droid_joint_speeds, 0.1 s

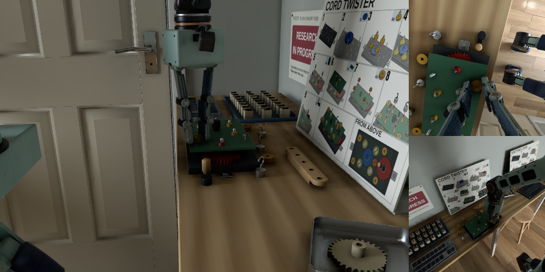R joints -12 14 -7 117 3 49 67, 432 48 66, 0 1 -100, -89 -46 0, 22. Torso joints 282. Base. Camera 401 -610 261, 7 95 -30, 100 -8 -2

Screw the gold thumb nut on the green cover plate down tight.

[-0.06, -0.01, -0.09, 0.02, 0.07, -0.02, 0.59, 0.90, 0.000, 0.000, 0.000, 0.00]
